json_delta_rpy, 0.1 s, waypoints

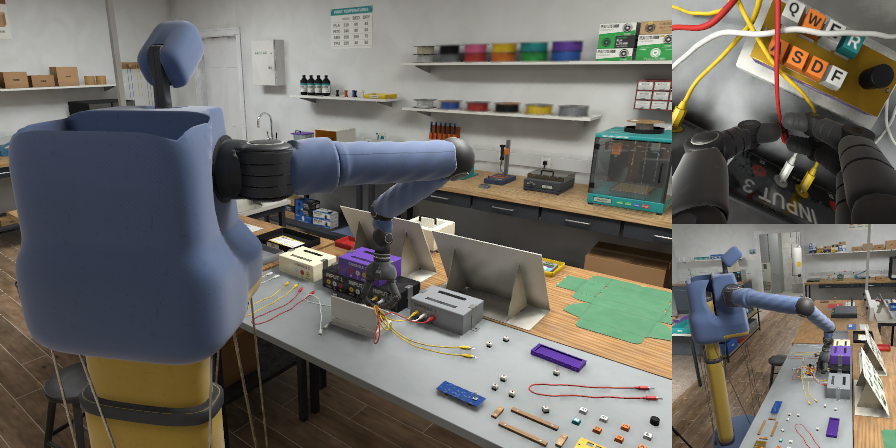R 645 -439 31, -20 2 -98, 8 100 1, 2, tips 0 -15 159, 15 7 160, -15 14 160. Base. Camera -1071 -642 890, 93 19 -30, 20 -98 -1

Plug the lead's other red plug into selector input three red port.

{"arm": {"position": {"x": -0.1, "y": -0.2, "z": 9.5}, "rotation": {"roll": -0.1, "pitch": 0.1, "yaw": 0.0}, "grip": 0.00, "thumb": {"thumb_x": 0.0, "thumb_y": 2.7, "thumb_z": -1.4}, "index": {"index_x": 0.0, "index_y": -1.6, "index_z": -1.1}, "middle": {"middle_x": 0.0, "middle_y": -2.5, "middle_z": -0.5}}}
